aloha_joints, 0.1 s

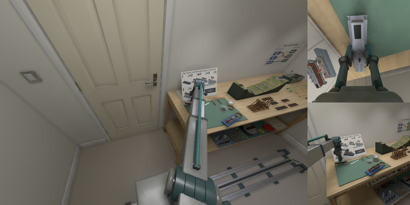R joints 34 92 140 124 0 -92 -102, 653 -400 44, 0 0 -100, -93 36 0, 26. Torso joints 603. Base. Camera 35 150 756, 69 -18 -70, -25 -97 0
[0.587, 1.597, 0.140, 0.124, 0.005, -1.598, -1.784, 0.27, 0.603, 0.000, 0.000, 0.000]

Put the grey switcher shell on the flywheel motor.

[0.601, 1.667, 0.140, 0.125, 0.005, -1.668, -1.723, 0.00, 0.603, 0.000, 0.000, 0.000]
